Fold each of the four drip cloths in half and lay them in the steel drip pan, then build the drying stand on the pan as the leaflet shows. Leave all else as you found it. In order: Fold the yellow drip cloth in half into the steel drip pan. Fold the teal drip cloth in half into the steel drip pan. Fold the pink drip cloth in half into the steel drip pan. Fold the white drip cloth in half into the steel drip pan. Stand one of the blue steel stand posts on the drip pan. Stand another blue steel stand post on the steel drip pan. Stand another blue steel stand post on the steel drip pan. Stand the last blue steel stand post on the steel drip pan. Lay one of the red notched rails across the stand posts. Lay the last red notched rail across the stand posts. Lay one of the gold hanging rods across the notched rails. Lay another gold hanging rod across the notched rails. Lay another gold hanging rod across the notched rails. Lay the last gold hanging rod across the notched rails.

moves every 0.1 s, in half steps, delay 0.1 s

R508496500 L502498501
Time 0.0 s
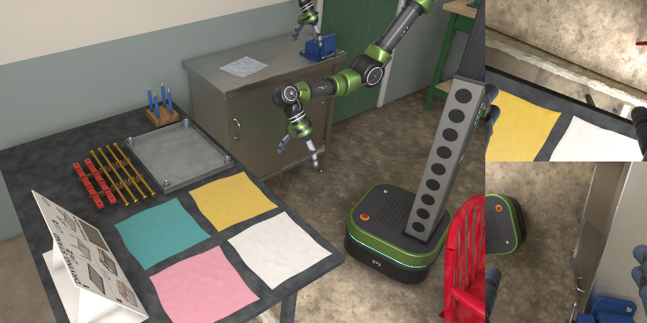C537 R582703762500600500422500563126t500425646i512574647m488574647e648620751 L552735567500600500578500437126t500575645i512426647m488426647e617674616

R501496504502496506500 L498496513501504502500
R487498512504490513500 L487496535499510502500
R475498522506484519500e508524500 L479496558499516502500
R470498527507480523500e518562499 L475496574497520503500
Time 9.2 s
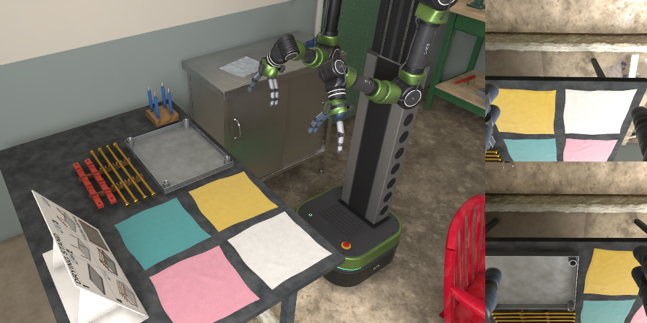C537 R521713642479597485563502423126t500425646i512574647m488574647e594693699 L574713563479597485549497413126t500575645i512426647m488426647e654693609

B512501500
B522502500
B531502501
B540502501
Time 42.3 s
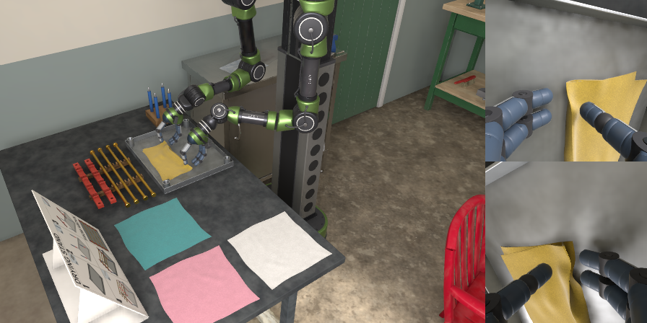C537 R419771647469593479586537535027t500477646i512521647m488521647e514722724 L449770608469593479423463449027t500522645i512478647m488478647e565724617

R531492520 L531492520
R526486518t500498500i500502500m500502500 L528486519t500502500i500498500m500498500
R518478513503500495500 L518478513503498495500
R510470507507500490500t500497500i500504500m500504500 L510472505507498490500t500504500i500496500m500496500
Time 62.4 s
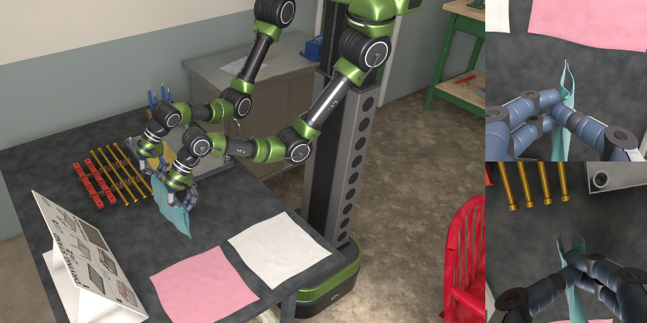C537 R427736544500600499587501549000t500506640i512509645m488515645e498708616 L456736503499600500418500443000t500494640i512485646m488490644e548709546

R584492559502506499500 L581492558
R586492561 L586492559
R589490562499506498500 L589490562
R591490563499506498500 L591490561
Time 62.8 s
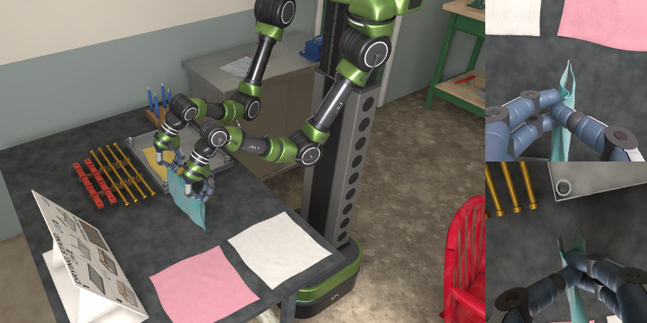C537 R440735554499600500589501546000t500506640i512509645m488515645e508715624 L469735513500600500418500443000t500494640i512485646m488490644e559715552

R591490563502506499500 L591490563
R589492564502506499500 L589492562
R588492560502506499500 L586492561500502500500
R584492559 L583492557
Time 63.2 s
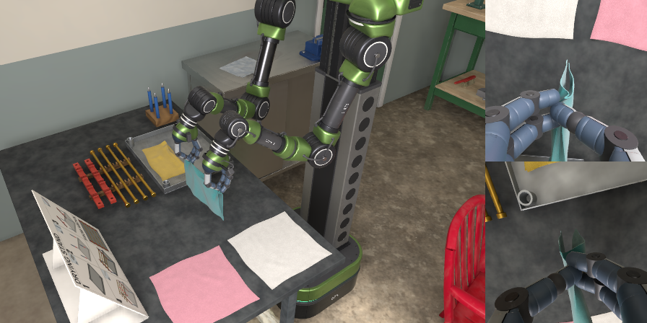C537 R455733564499600500590501543000t500506640i512509645m488515645e517720634 L483733523500600500418500443000t500494640i512485646m488490644e571720557

R581492556501506498500 L580492554
R574492554 L573492552
R570492548502504499500 L568492547
R560494543500504500500 L560494541
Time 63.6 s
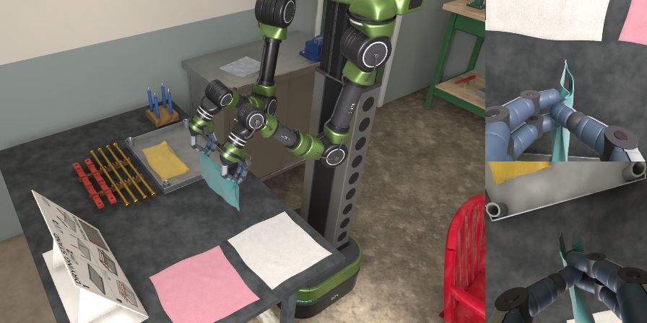C537 R468732573500600500591500541000t500506640i512509645m488515645e524723643 L496732532499600500417499444000t500494640i512485646m488490644e582723562

R552494535500504500500 L552494535
R534496524 L536496523
hold
R506498505
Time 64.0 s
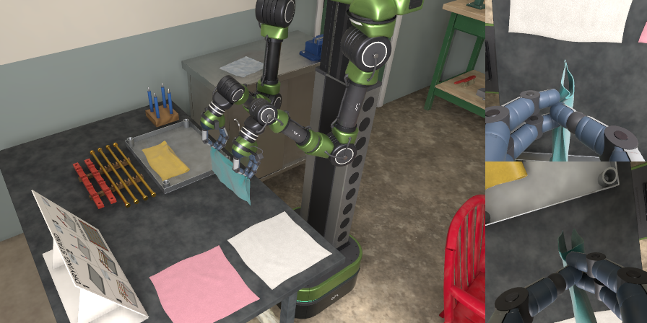C537 R476731578500600500592501539000t500506640i512509645m488515645e528724647 L504731537499600500417499444000t500494640i512485646m488490644e588724564

hold
hold
hold
hold
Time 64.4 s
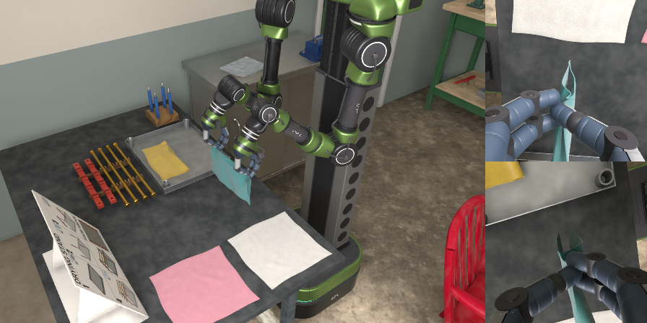C537 R476731579500600500592500539000t500506640i512509645m488515645e528724647 L504731537500600500417500444000t500494640i512485646m488490644e588724563

hold
hold
hold
hold
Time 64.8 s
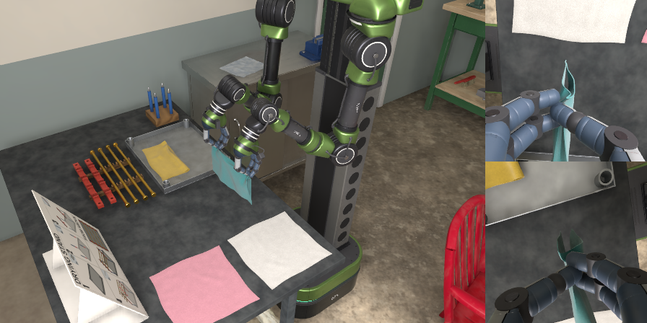C537 R476731579500600500592500539000t500506640i512509645m488515645e528724647 L504731537500600500417500444000t500494640i512485646m488490644e588724563

hold
hold
hold
hold
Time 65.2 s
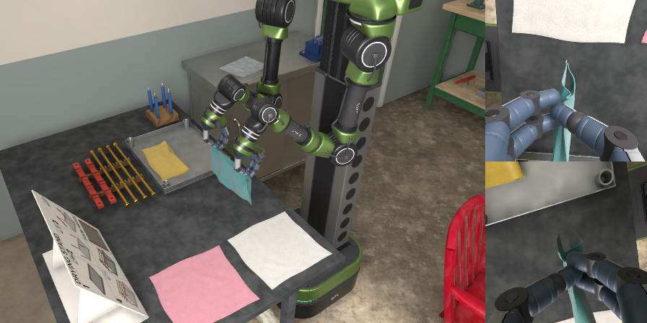C537 R476731579500600500592500539000t500506640i512509645m488515645e528724647 L504731537500600500417500444000t500494640i512485646m488490644e588724563

hold
hold
B500499500
B500493500
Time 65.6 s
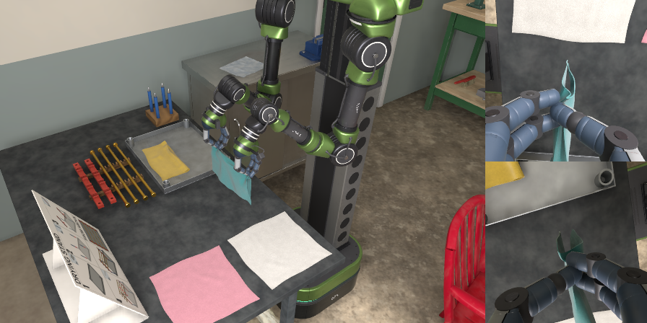C537 R476731579500600500592500539000t500506640i512509645m488515645e528724648 L504731537500600500417500444000t500494640i512485646m488490644e588724564

B500481500
B500467500
B499455500
B499446501
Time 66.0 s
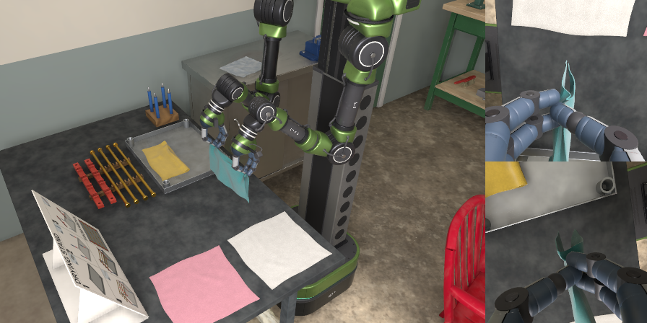C537 R471731585500600500592500539000t500506640i512509645m488515645e521724657 L499731544499600500417500444000t500494640i512485646m488490644e581724573

B499439501
B499435501
B499434500
B499435500
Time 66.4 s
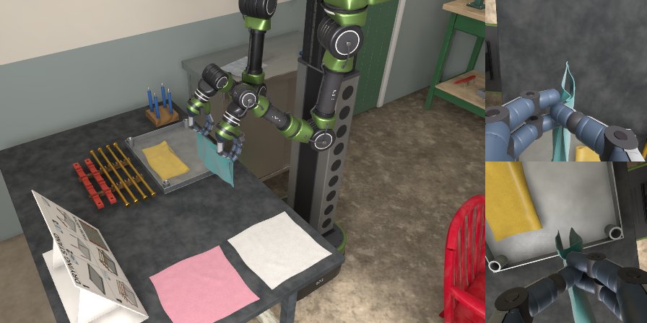C537 R457731607500600500592500539000t500506640i512509645m488515645e507724679 L485731566500600500417500444000t500494640i512485646m488490644e567724595

B499439500
B499446501
B500456501
B500467500
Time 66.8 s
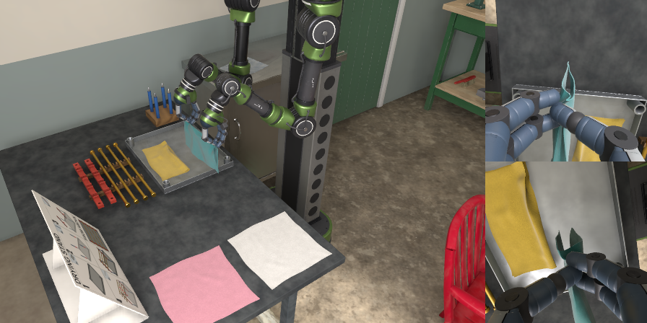C537 R442731629500600499592500539000t500506640i512509645m488515645e494724697 L470731588500600499417500444000t500494640i512485646m488490644e555724614

B500480500
hold
hold
hold
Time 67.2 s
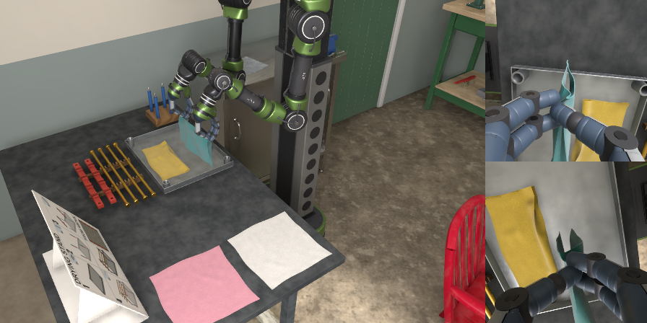C537 R439731633500600500592500539000t500506640i512509645m488515645e491724701 L467731592500600500417500444000t500494640i512485646m488490644e552724618

hold
hold
hold
hold
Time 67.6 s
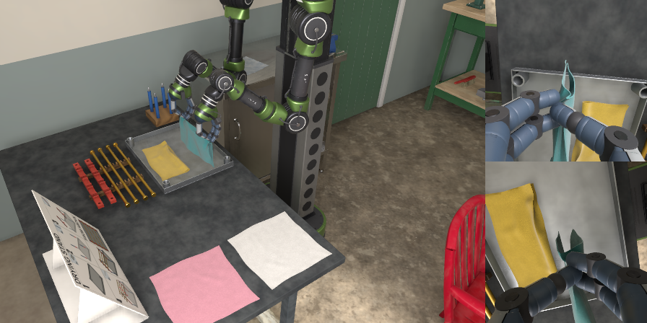C537 R439731632500600500592500539000t500506640i512509645m488515645e491724701 L468731591500600500417500444000t500494640i512485646m488490644e552724618

hold
hold
R504502513 L504502513
R504506528 L504508528
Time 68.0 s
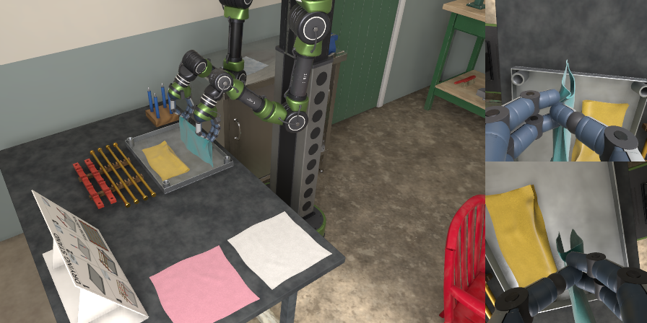C537 R439731633500600500592500539000t500506640i512509645m488515645e491724702 L468731591500600500417500444000t500494640i512485646m488490644e552724618

R506512544 L506512544
R507514554 L507516554
R509516562 L509518562
R509518566 L509518566
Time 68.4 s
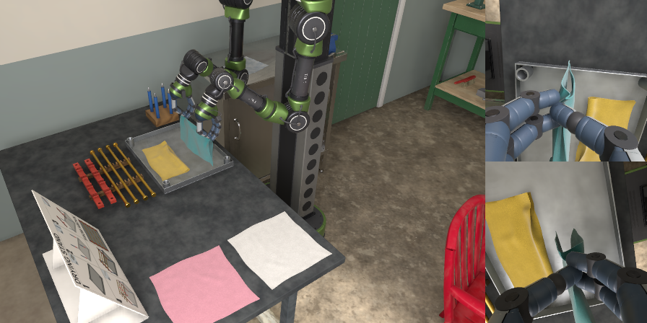C537 R440734641500600500592500539000t500506640i512509645m488515645e495724709 L468734599500600500417500444000t500494640i512485646m488490644e555724619

R510520570 L509520568
R510522572 L510522570
R510522572 L510522572
R512520569 L510522570
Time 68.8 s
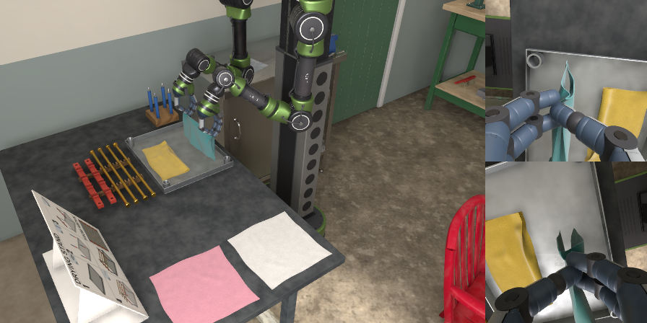C537 R442737652500600500592500539000t500506640i512509645m488515645e503723719 L469737611500600499417499444000t500494640i512485646m488490644e559724620

R509518568 L509520566
R509516562 L509518562502502499500
R507516554 L509516554
R507514546 L507516546
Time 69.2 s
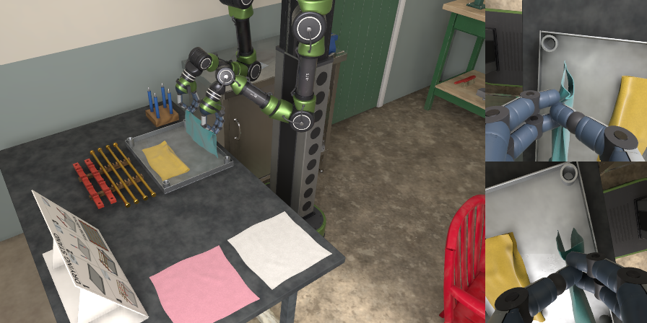C537 R443740661500600500592500539000t500506640i512509645m488515645e511721727 L470740620500600500417500444000t500494640i512485646m488490644e561724619

R504522530 L504522530
R503530516 L502530514
R493538498503500497500 L493538498503500497500
R482540487505500494500 L482540487505500494500
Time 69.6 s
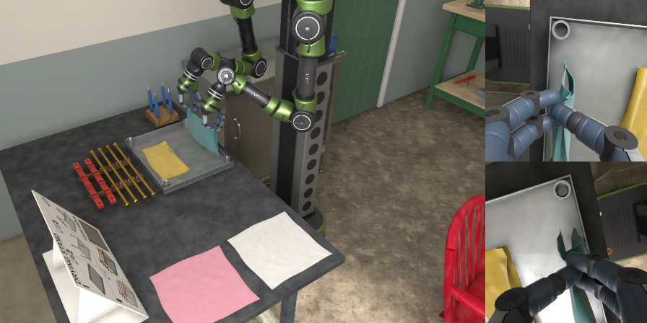C537 R443745666500600500592500539000t500506640i512509645m488515645e516720730 L471745625500600500417501444000t500494640i512485646m488490644e563724619

R471534479506500492500 L472534481506500492500
R467528478508500491500 L468528476505500490500
R467524478507502490500 L469524478507500490500
R469522478507502490500 L469522478507500490500
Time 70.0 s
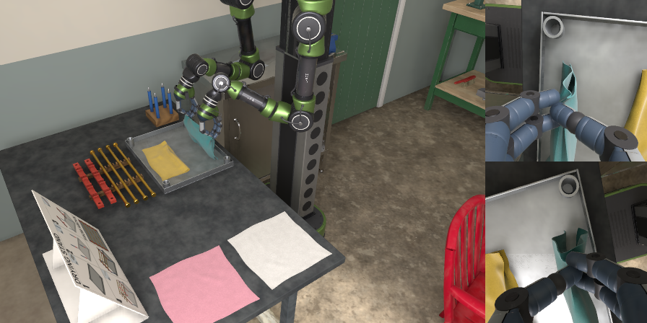C537 R439750663505600504592494539000t500506640i512509645m488515645e510722723 L466750622505600503417506445000t500494640i512485646m488490644e557724620

R471522479507500490500 L471522479506500492500
R471522479506500492500 L471522479506500492500
R471524479506500492500 L471522479506500492500
R471524479505500490500 L471524479507500490500
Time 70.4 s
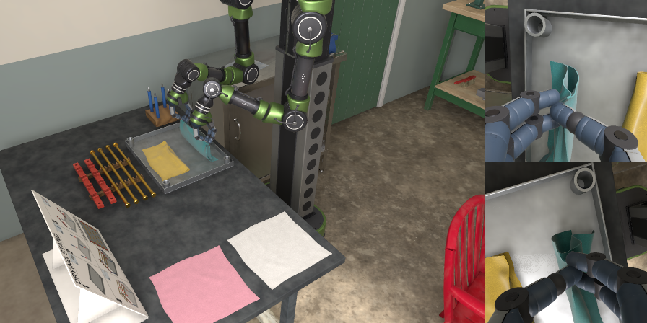C537 R434754659510599508592487538000t500506640i512509645m488515645e503724717 L461754618510599508418513445000t500494639i512485646m488490644e551724620

R471526479507500490500 L472526481505500490500
R472526481507500490500 L474526481505500490500
R474528482508500491500 L474528482506500492500
R474528482506500492500 L476528482508500491500
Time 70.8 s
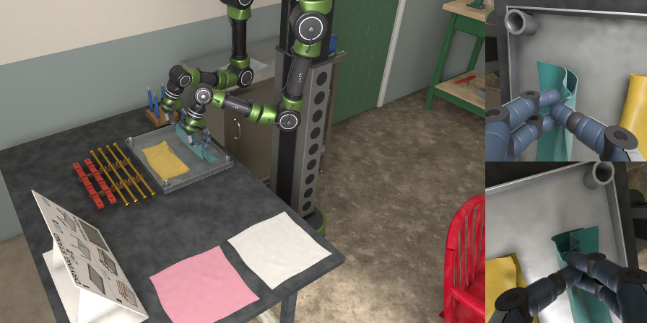C537 R428759656517598512590479537000t500506640i512509645m488515645e497724711 L456759615517598512419521446000t500493639i512485646m488490644e544723619

R476530482506500492500 L476530482508500491500
R477530484505500490500 L479530483507500490500
R477532484505500490500 L479530483505500490500
R479532485505500490500 L479530485505500490500
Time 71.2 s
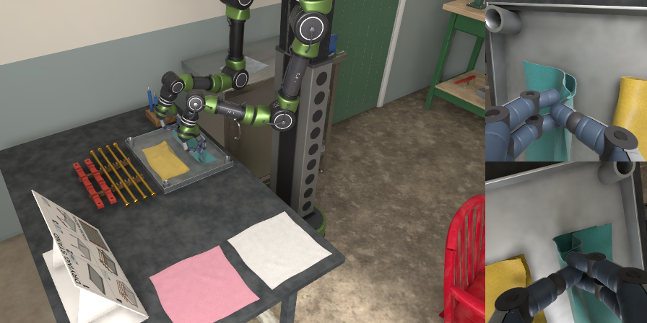C537 R425763653522596516589474537000t500506640i512509645m488515645e491724706 L453764612522596516420527447000t500493639i512485646m488490644e538722618

R479532485508500491500 L479530485506500492500
R482532487508500491500 L482532487506500492500
R482532487508500491500 L484532488506500492500
R484530488505500490500 L484530488506500492500
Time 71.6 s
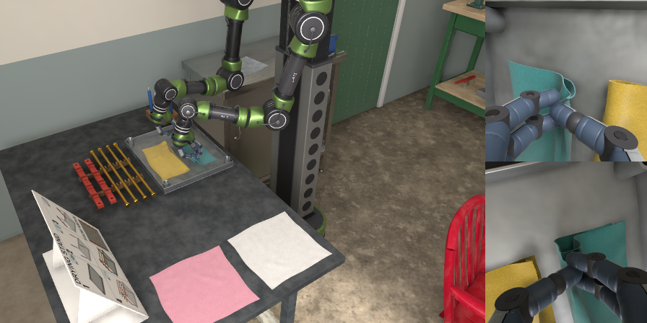C537 R421769651528594520587467535000t500506640i512509645m488515645e486723701 L449770610528594519422534448000t500493639i512485646m488490644e533720617

R490522493 L489522491505500494500
R495512497
hold
hold
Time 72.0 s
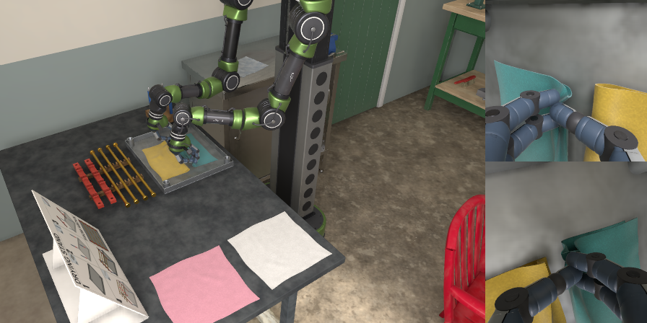C537 R419772650531593522586463535000t500506640i512509645m488515645e483723699 L447772608531593521423537449000t500493639i512485646m488490644e530719616

hold
R497498497 L497500497
R492498494 L492500494
R487498491 L487500491
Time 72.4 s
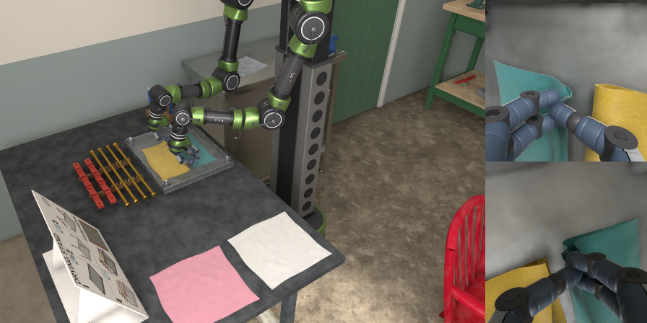C537 R419772649531593521586463535000t500506640i512509645m488515645e483722699 L447772608530593521423537449000t500493639i512485646m488490644e529719616

R487500491 L487498491
R492498494t500504497i500490496m500491497 L491496492500500500500t500497497i500513495m500507497
R496496495t500491503i500498500m500495500 Lt500510503i500506498m500501500
R499492498497500505500t500473506i500511502m500506502 L499494498497500503500t500521505i500494500m500490502
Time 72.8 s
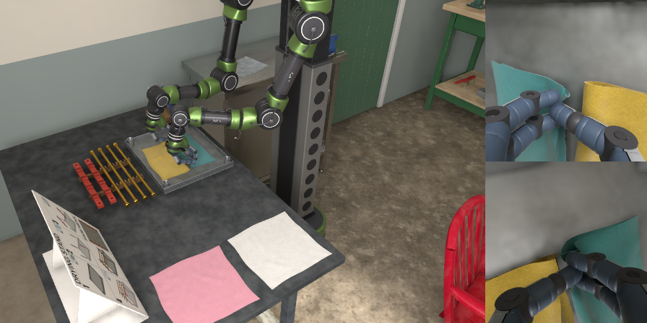C537 R417772648531593521586463535000t500506640i512509645m488514645e481722697 L445772607531593521423537449000t500494639i512486646m488490644e527718615

R499492498494500508500t500473505i500514502m500509502 L499492498494500508500t500527506i500490502m500488503
R498492499491500513500i500512501m500509501 L498492499491500513500i500490502
R497494497488500518500t500489501m500504501 L497494497488500518500
R494494495487500520500t500494500i500502500 L493494496485500521500t500504500m500498500
